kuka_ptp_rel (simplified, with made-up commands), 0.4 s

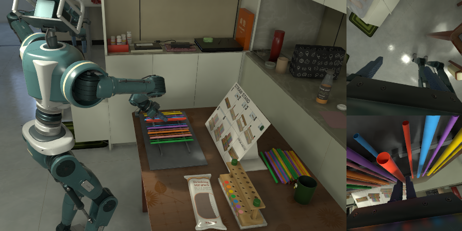R joints 79 11 -124 85 34 -81 -48, 546 -119 813, 66 -39 -64, 52 85 2, 10. L joints 1 103 9 110 105 -95 21, 353 441 1096, 0 0 -100, 0 -100 0, 110. Torso joints 426. Base. Camera -463 -1267 1766, 58 62 -52, 75 -66 4

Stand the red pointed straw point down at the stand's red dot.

R: PTP_REL {A1 5.28, A2 15.61, A3 9.67, A4 16.84, A5 0.98, A6 -8.98, A7 24.37}
R: GRIP(7.2)
L: PTP_REL {A1 0.03, A2 0.01, A3 0.02, A4 -0.05, A5 0.04, A6 -0.05, A7 -0.04}
